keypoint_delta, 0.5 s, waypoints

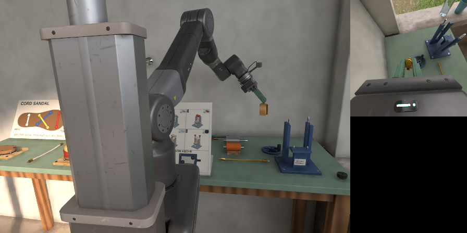R 417 217 1091, 59 77 -23, -35 -1 -94, 19. Base. Camera 458, -1 25 97, 100 5 0

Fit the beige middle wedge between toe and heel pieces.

R500499500493500483506501517 B488616501
